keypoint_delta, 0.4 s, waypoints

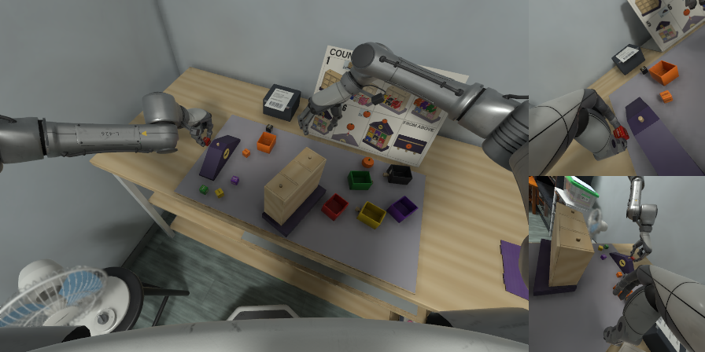R 168 546 550, 0 100 0, -100 0 -6, 60, tips 12 13 134, 25 89 135, 7 89 136, -11 43 71. L -197 612 566, 0 100 0, -40 0 -91, 8, tips 16 -33 134, 17 -66 135, 7 -48 73, -11 -44 65. Base. Head -2 55. Camera 687, 0 83 56, 100 0 0

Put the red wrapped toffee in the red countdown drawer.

R500500500496500499505500500t500500500i501500500m500500500r500500500 L560428467501500506496501490t501489497i501510497m500500496r500499497
